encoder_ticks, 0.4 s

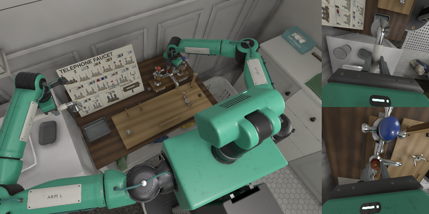R joints 88 25 -108 73 -86 71 111, 694 -154 128, -1 0 -100, -89 -45 0, 28. L joints 101 79 -92 105 -86 99 -56, 506 498 343, 0 0 -100, -99 -13 0, 23. Torso joints 738. Base. Camera -6 270 1141, 41 -23 -88, -38 -92 7
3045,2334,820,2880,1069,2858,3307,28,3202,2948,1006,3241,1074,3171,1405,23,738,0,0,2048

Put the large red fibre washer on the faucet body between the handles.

3041,2333,819,2878,1066,2853,3307,0,3203,2948,1006,3241,1075,3172,1405,0,738,0,0,2048
